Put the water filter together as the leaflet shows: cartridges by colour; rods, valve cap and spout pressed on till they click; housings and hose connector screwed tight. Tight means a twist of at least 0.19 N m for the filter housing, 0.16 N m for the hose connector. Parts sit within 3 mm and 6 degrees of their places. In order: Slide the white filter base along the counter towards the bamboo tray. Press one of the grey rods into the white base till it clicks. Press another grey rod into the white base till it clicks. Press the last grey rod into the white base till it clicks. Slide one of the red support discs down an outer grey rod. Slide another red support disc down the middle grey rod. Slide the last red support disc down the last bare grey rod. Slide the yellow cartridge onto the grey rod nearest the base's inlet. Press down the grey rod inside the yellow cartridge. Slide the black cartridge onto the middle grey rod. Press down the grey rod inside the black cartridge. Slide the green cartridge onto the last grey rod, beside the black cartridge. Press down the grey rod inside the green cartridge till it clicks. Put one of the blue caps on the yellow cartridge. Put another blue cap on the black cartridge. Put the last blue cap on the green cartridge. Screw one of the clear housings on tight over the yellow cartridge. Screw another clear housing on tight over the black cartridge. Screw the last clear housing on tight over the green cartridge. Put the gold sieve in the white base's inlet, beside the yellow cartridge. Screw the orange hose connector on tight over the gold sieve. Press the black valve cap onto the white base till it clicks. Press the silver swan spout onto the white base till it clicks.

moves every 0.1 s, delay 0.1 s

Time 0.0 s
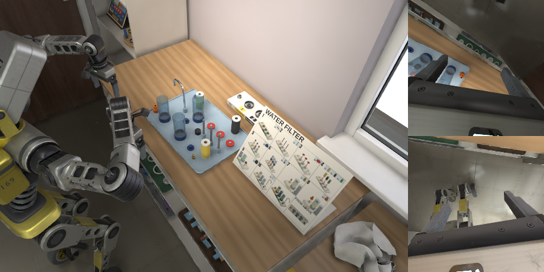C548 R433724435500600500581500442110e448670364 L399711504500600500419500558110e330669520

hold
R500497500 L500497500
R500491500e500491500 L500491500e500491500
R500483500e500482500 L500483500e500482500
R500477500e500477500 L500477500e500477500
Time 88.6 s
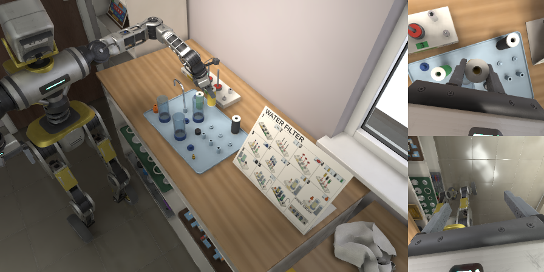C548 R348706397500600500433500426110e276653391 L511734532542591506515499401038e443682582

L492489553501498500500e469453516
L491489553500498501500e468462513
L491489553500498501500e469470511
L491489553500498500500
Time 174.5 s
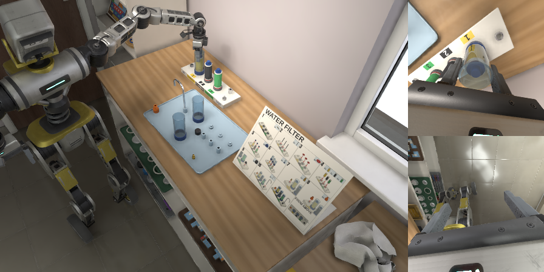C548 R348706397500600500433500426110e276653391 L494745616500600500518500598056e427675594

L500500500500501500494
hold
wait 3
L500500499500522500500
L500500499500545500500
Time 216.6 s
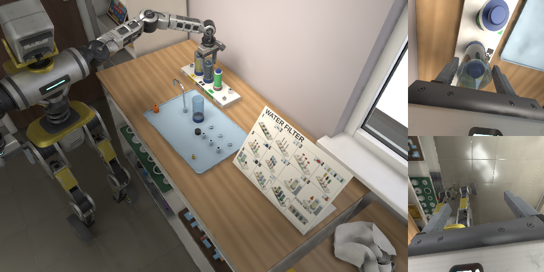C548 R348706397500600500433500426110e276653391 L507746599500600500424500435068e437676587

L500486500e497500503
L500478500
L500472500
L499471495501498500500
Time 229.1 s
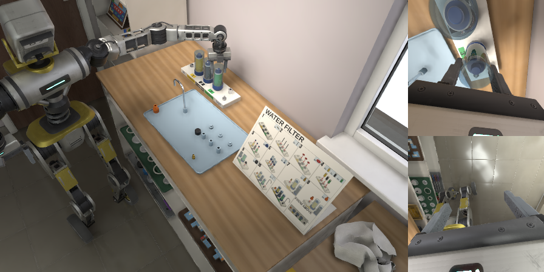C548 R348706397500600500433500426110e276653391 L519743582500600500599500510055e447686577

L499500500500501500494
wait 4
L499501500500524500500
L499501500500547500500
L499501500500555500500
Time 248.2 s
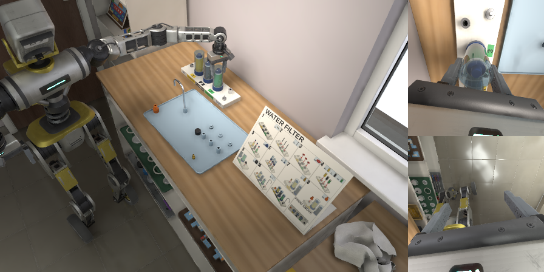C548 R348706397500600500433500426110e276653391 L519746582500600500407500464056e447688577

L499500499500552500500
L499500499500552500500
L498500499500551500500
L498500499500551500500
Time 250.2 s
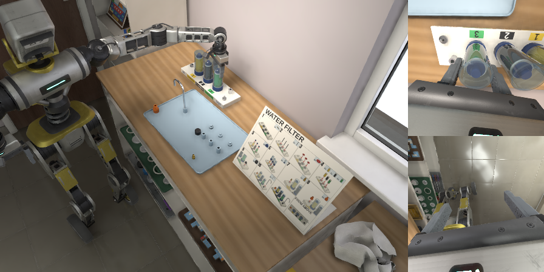C548 R348706397500600500433500426110e276653391 L520746582500600500458500591055e447688577

hold
L498500499499508501500
L497500499499512501500
L497500499500509501500
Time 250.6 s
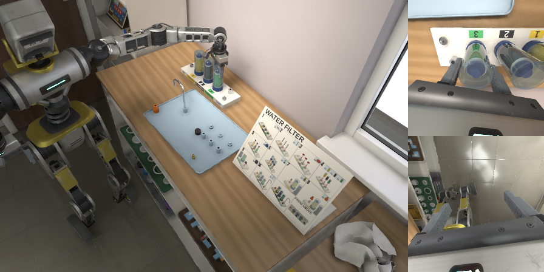C548 R348706397500600500433500426110e276653391 L520746582500600500463500593056e447688577

L498500499500505501500
hold
hold
L499500500500503500510
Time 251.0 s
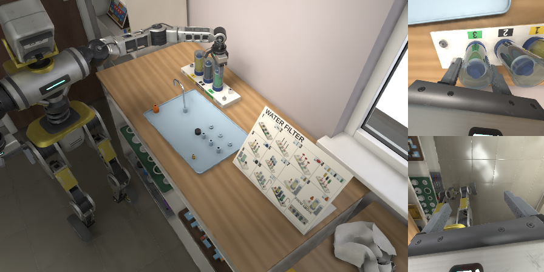C548 R348706397500600500433500426110e276653391 L519746582500600500468500595055e447688577

L499500500500501500508
L499500500500483500500
L500500499500463500500
L500500500500453500500
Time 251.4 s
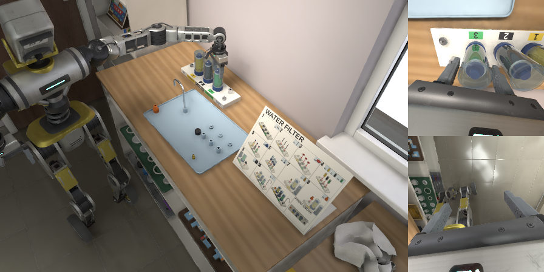C548 R348706397500600500433500426110e276653391 L519746582500600500452500588063e447687577

L500500500500451500500
L500500500500451500500
L500500499499451500500
L500500500499451500500
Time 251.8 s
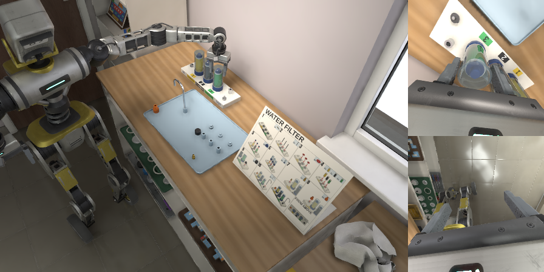C548 R348706397500600500433500426110e276653391 L519746582500600500406500533063e447688577

L500500500500451500500
L500500500500451500500
L500500500500451500500
L500500500500451500500
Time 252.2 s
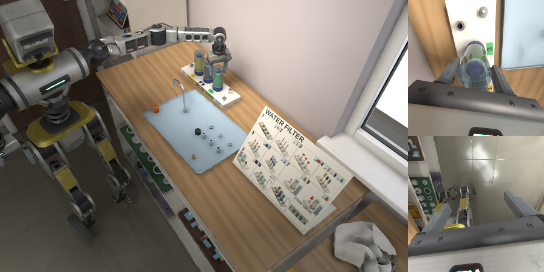C548 R348706397500600500433500426110e276653391 L519746582500600500408500461063e447688577

L500500500500454500487
L500500500500472500500
L500500500500493500500
L498500499500506500500
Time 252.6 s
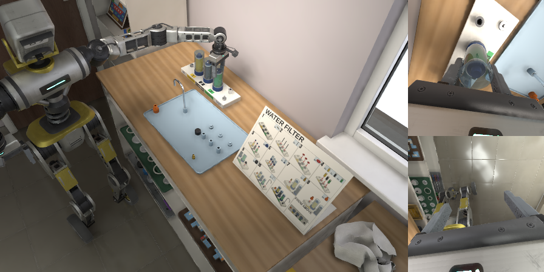C548 R348706397500600500433500426110e276653391 L519746582500600500439500421055e447688577

L499500499500511500500
L499500499500509500494
hold
hold
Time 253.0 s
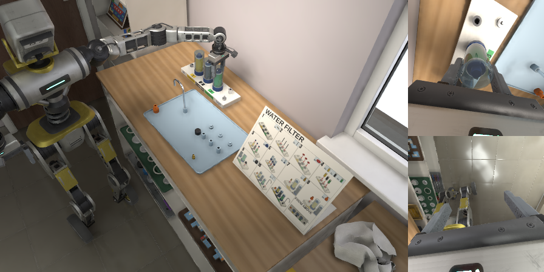C548 R348706397500600500433500426110e276653391 L519746582500600500432500426055e447688577

L499500499500509500500
L499500499500513500500
L499500498500511500500
L500500498
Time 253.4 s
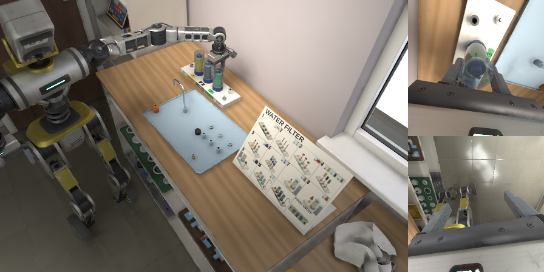C548 R348706397500600500433500426110e276653391 L519746583500600500426500432055e447688577

hold
hold
L500500497500503500513
hold
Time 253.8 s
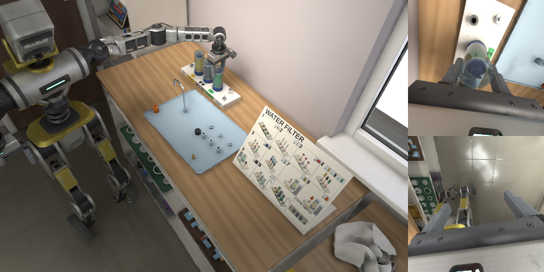C548 R348706397500600500433500426110e276653391 L519746583500600500425500434054e447688577

hold
hold
L500495501
L500487501
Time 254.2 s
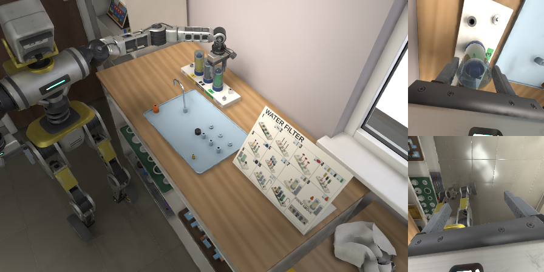C548 R348706397500600500433500426110e276653391 L519746582500600500424500435067e447688577

L500478500
L500471500
L499470494500499500500
L496474484500497499500
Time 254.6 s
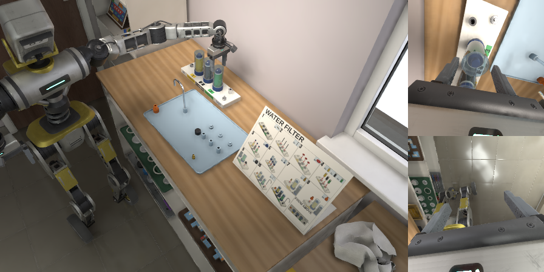C548 R348706397500600500433500426110e276653391 L519735582500600500424500435067e447686578

L493485471499493497494
L490501458498490496500
L487511449498488496495
L486515447498488496500
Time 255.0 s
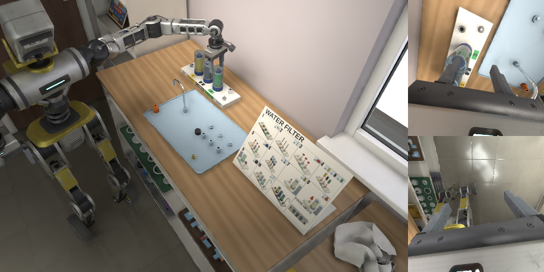C548 R348706397500600500433500426110e276653391 L515731567505600499432503427058e443681582

L486515447497488496496
L486514447497488496500
L487513447497488495496
L487514447497488495500
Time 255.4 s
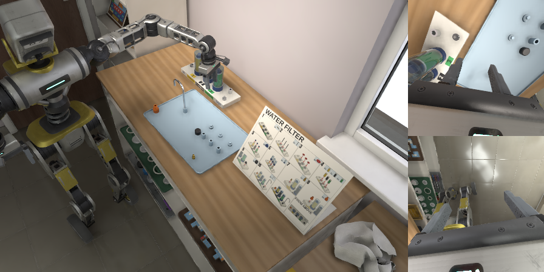C548 R348706397500600500433500426110e276653391 L509737544512599498446505416050e441679584

L487514448497488495496
L487513448498488496500
L487513448498487496496e515522481
L488513448497487495500e515521478
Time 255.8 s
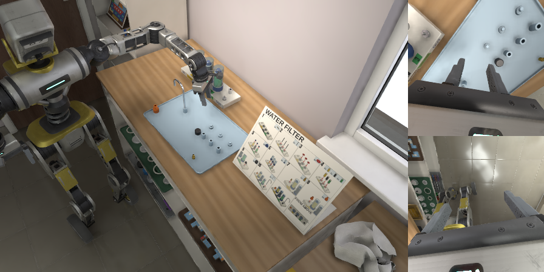C548 R348706397500600500433500426110e276653391 L504743522520598497463505407042e445686579

L487512448497488495496e516522473
L487513449498488495500
L487513449498488495496
L487514449498488496500
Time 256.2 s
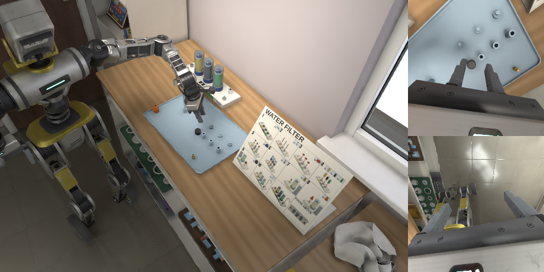C548 R348706397500600500433500426110e276653391 L498749499528596499481504402034e452696568

L487513449498488496496
L487513449498488495500
L487515452498489495497
L489517458498490496500
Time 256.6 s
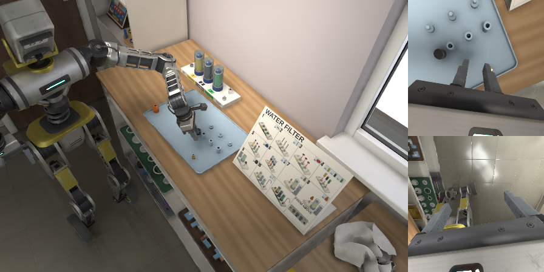C548 R348706397500600500433500426110e276653391 L492755477534594501499502400027e457707549

L492519471499493497500
L496519485499496498500
L499515495
hold
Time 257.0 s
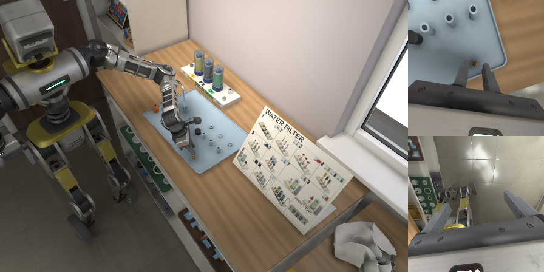C548 R348706397500600500433500426110e276653391 L489763466537593503508500400027e456714536

L500501500
hold
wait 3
L501500500
hold
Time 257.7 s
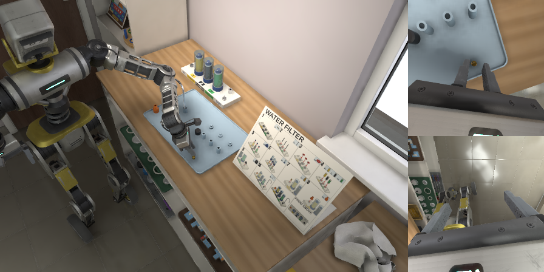C548 R348706397500600500433500426110e276653391 L489763466537593503508500400027e456715536

L501500500
hold
hold
L500508500
L500516501
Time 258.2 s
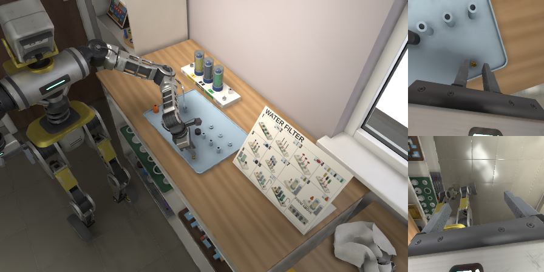C548 R348706397500600500433500426110e276653391 L490764466537593503508500400027e456714536

L499518501
L500514500
L500509500
L500505500
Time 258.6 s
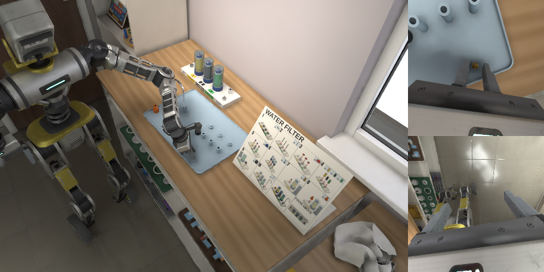C548 R348706397500600500433500426110e276653391 L490770466537593503508500400027e455717536

hold
L500501500
L500500500500500500473
hold
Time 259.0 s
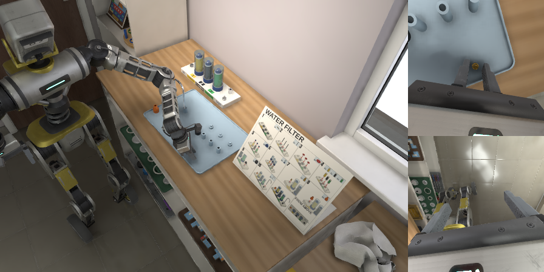C548 R348706397500600500433500426110e276653391 L490771467537593503508500400026e454717536

L500500500
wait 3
L500496500
L499491501
L500480507
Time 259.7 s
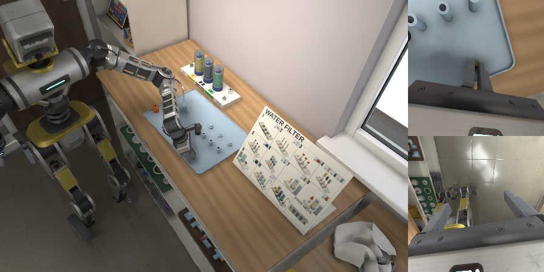C548 R348706397500600500433500426110e276653391 L490771467537593503508500400007e455717536

L500473516
L499476532
L498483545
L498487552
